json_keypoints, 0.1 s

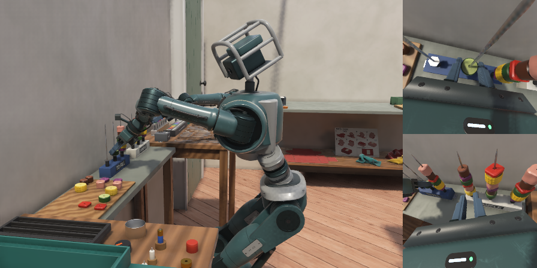R 528 -281 950, 79 35 -50, 41 -91 -1, 16. L 610 -12 870, 69 0 -73, 0 -100 1, 37. Base. Camera -26 1418 1264, 17 -96 -21, -99 -17 0
{"right": {"points": [433.2, -323.6, 1010.4, 520.4, -264.5, 950.2, 535.2, -297.7, 950.0]}, "left": {"points": [527.3, -11.5, 957.4, 609.9, -40.5, 870.4, 609.7, 16.3, 869.9]}, "base": [0.0, 0.0, 0.000]}

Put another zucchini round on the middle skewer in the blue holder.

{"right": {"points": [433.1, -323.8, 1010.5, 520.4, -264.7, 950.3, 535.1, -297.9, 950.1]}, "left": {"points": [527.0, -12.8, 957.5, 609.6, -44.2, 870.4, 609.1, 19.4, 870.1]}, "base": [-0.2, -0.1, 0.000]}
